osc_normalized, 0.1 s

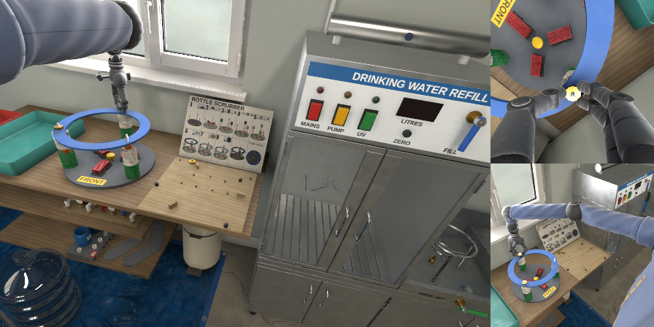R 1009 -103 215, -1 0 -100, 85 52 -1, 17, tips 0 -22 177, 15 17 178, -15 19 177. Base. Camera -155 -596 760, 82 -8 -57, -1 -99 11

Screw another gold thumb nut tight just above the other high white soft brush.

[0.005, 0.004, -0.003, -0.011, -0.007, -0.296, 0.96, 0.000, 0.000, 0.000, 0.000, 0.000, 0.000, 0.000, 0.000, 0.000, 0.000, 0.000, 0.000]
